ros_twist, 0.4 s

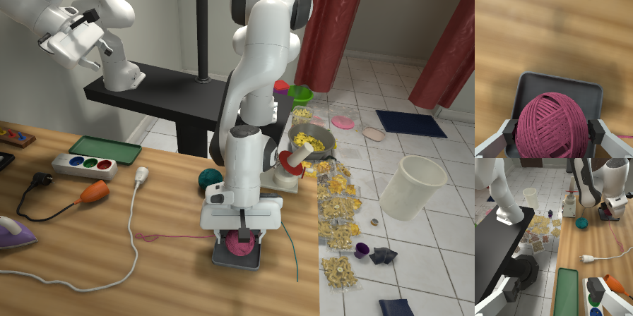R 509 -14 1120, -23 76 -61, 96 27 -3, 80. L 748 493 839, 41 16 -90, 36 -93 0, 80. Camera 1142 573 1482, -71 -19 -67, -31 95 7

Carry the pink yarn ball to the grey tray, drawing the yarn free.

right_twist: {linear: {x: 0.000, y: 0.000, z: 0.000}, angular: {x: 0.00, y: 0.00, z: 0.00}}
right_gripper: {position: 0.080}
left_twist: {linear: {x: -0.053, y: -0.021, z: 0.124}, angular: {x: 0.00, y: 0.00, z: 0.00}}
left_gripper: {position: 0.080}
